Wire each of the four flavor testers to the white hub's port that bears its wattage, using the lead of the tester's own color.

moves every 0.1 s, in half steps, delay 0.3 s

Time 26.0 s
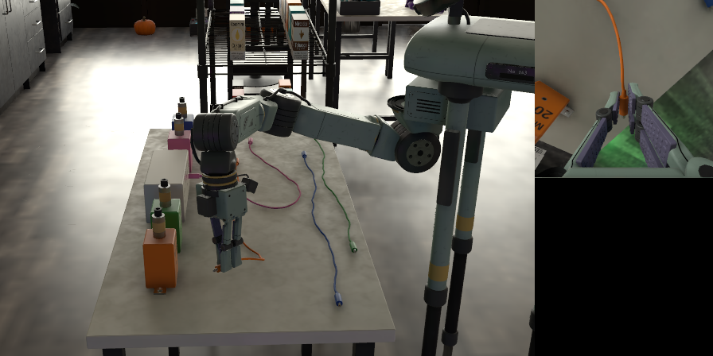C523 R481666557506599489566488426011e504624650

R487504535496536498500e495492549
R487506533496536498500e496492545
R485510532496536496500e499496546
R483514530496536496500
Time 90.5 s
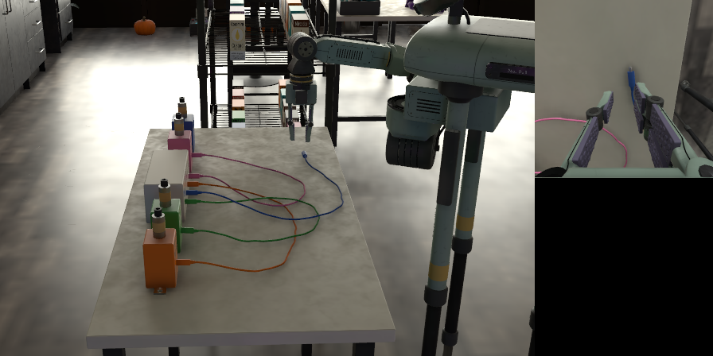C523 R524671742500600497600501503030e613630753

R502500504
hold
hold
R500500498500508498500
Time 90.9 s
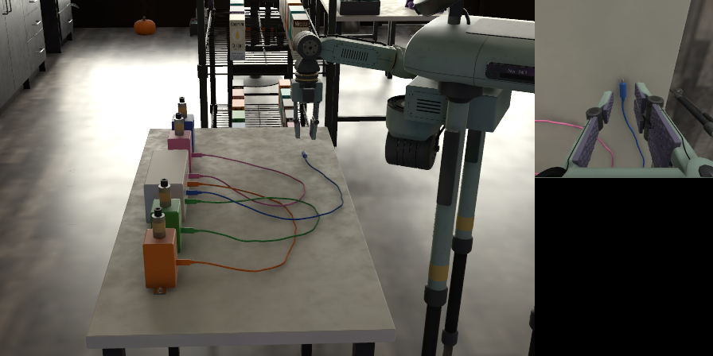C523 R527672746500600497600501509030e615631753

R500500498500516500500
R500500498500526500500
R500500498500534500500e505482493
R500500498500538500500
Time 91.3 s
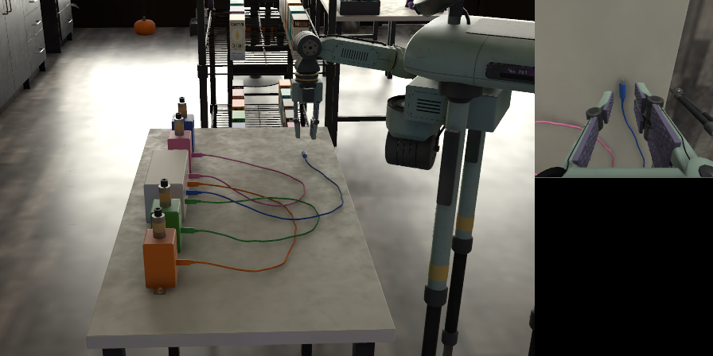C523 R527672745500600497600500505030e614630753

R500500498500538500500
R500500496500538500500
R500500496500536500500e505480491
R500500496500538500500
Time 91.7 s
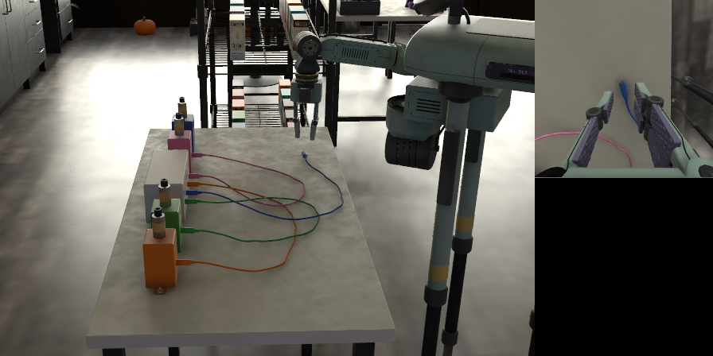C523 R526672745499600498598500480030e615627752

R500498498500538500500
R500500498500538500500
R500500498500538500500e505482491
R502500498500538500500
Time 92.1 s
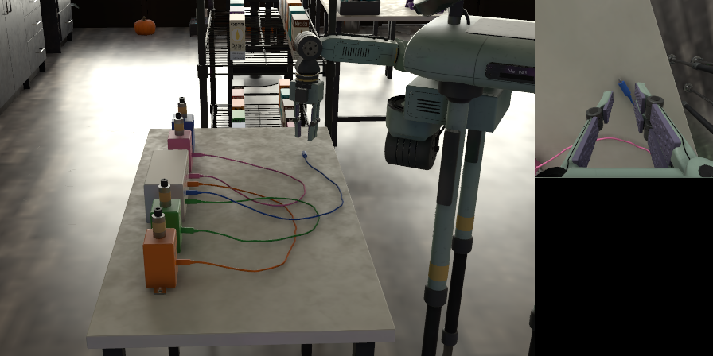C523 R526672744499600498587500451030e616624750

R500500498500536500500
R500500498500536500500
R500500498500538500500e498510504
R500500496500536500500
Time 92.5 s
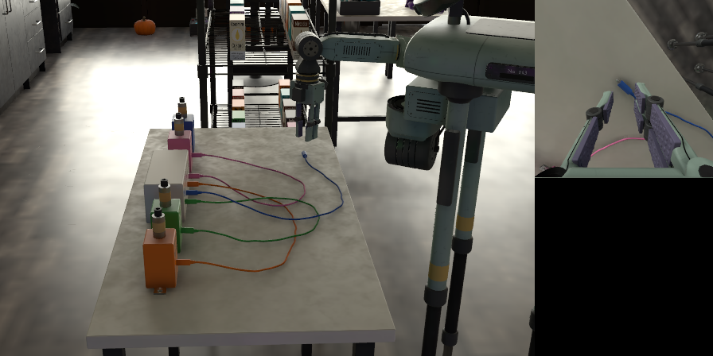C523 R526672744499600498570500428030e617620749

R500500496500536500500
R500498498500538500500
R500498498500538500500e500502502
R500500498500538500500e497516508
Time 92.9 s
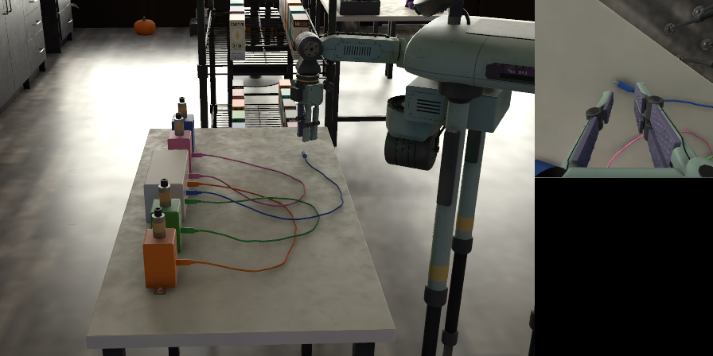C523 R526672743498600499550500414030e617620749

R500502496500536500500
R500500496500538500500
R500500498500538500500
R502500498500536500500e500492496
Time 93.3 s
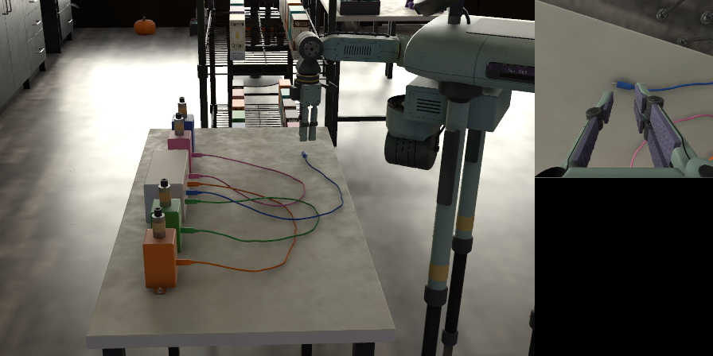C523 R526672743498600499524500403030e617621749

R500500498500538500500e498512504
R500498498500538500500
R500500498500536500500
R500500498500538500500
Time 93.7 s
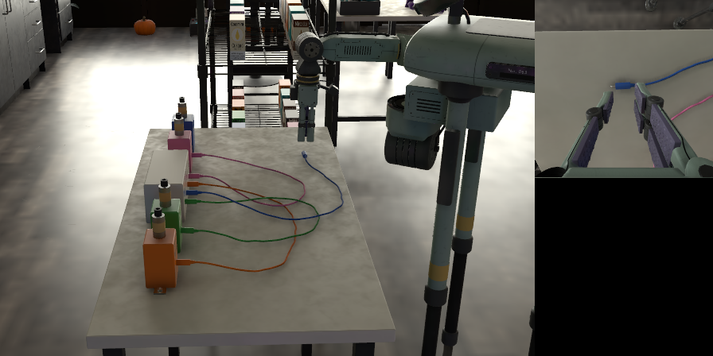C523 R526672742498600500492500400030e617620749

R500500496500538500500e498506504
R500500498500536500500e495518511
R500500498500536500500
R500500496500538500500
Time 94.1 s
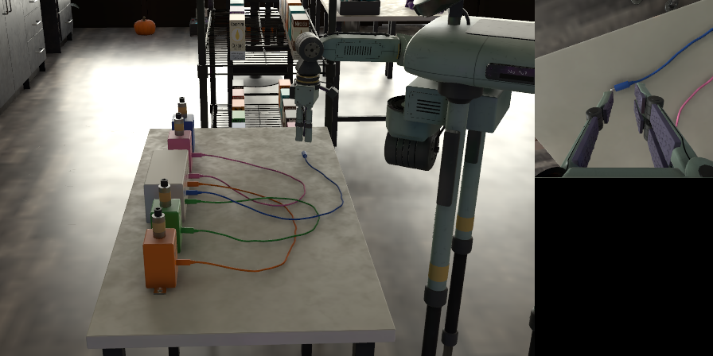C523 R526671741498600501465500406030e617620748

R502500496500538500500
R502500498500536500500e500492496
R500500498500536500500e497512506
R500500496500538500500
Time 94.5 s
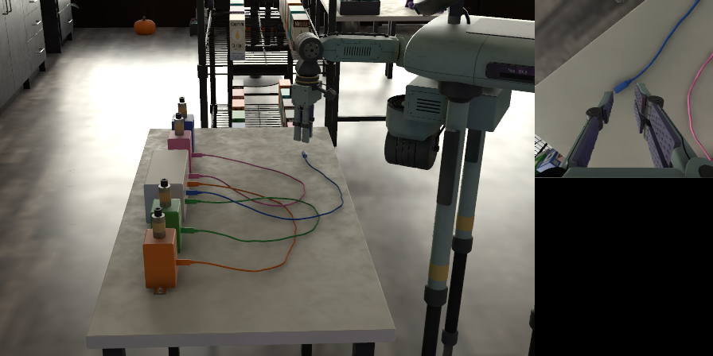C523 R526671741499600501443500418030e617619748

R500500496500538500500
R500498498500538500500
R500500498500536500500e498506502
R500500498500538500500e495518509
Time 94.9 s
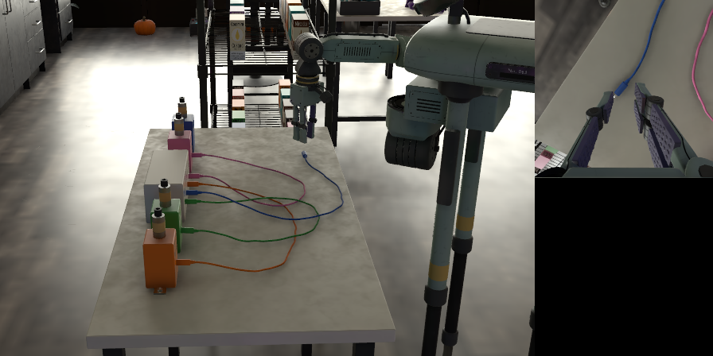C523 R526672740499600502422500437030e616619749

R500500498500538500500
R500498498500536500500
R502500498500536500500
R500500498500532500500
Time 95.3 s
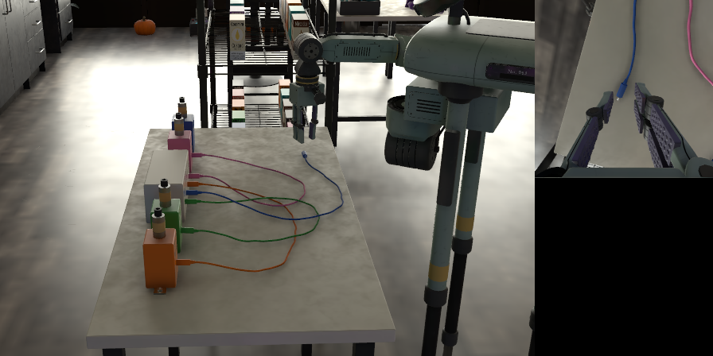C523 R526671740500600502408501461030e616620749

R500500498500524500500e498504502
R500500498500514500500e497520510
R500500500500508500500e497526512
R500500500500504500500e499514506
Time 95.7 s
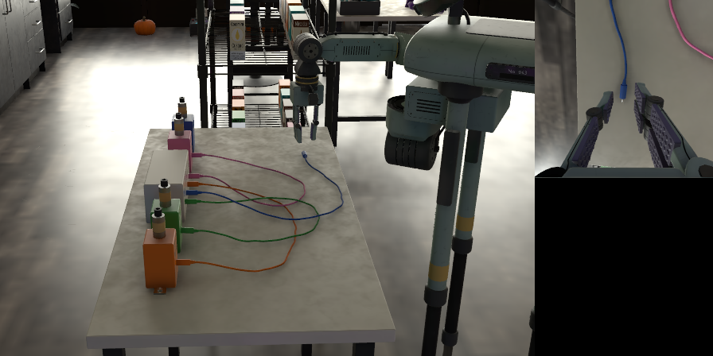C523 R526671739500600502401501487030e616618748

R500500500500502500500
hold
hold
R500526502500500500494
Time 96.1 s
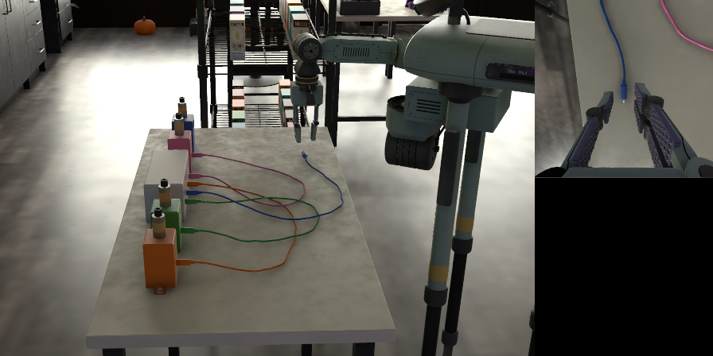C523 R526671739500600502400500491030e615621750

R500550504
R500556504
R500548502500500502500
R500536500
